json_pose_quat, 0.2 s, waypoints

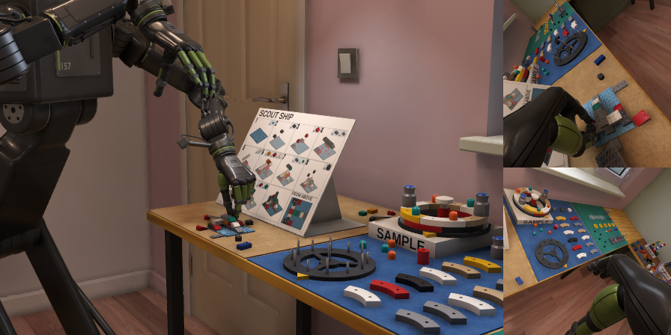R 493 -166 347, 0 0 -100, 100 0 0, 96, tips 15 -12 123, 21 106 124, 4 106 125, -13 107 122, -28 104 102. L 453 121 38, 0 1 -100, -87 49 1, 5, tips 14 -33 124, 16 -61 125, 7 -45 63, -10 -43 56, -22 -41 51. Base. Camera 1139 -1251 416, -41 89 -17, 91 42 -1
{"right": {"position": [0.493, -0.166, 0.347], "rotation": [0.001, -0.707, -0.707, 0.000], "gripper": 0.096, "thumb": [0.015, -0.012, 0.123], "index": [0.021, 0.106, 0.124], "middle": [0.004, 0.106, 0.125], "ring": [-0.013, 0.107, 0.122], "little": [-0.028, 0.104, 0.102]}, "left": {"position": [0.453, 0.121, 0.038], "rotation": [0.001, -0.504, 0.863, 0.005], "gripper": 0.005, "thumb": [0.014, -0.033, 0.124], "index": [0.016, -0.061, 0.125], "middle": [0.007, -0.045, 0.063], "ring": [-0.010, -0.043, 0.056], "little": [-0.022, -0.041, 0.051]}, "base": [0.000, 0.000, 0.000]}

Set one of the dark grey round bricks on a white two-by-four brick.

{"right": {"position": [0.492, -0.166, 0.347], "rotation": [0.002, -0.707, -0.707, 0.001]}, "left": {"position": [0.453, 0.121, 0.041], "gripper": 0.009, "thumb": [0.014, -0.031, 0.124], "index": [0.015, -0.064, 0.125], "ring": [-0.011, -0.043, 0.056], "little": [-0.021, -0.041, 0.051]}}
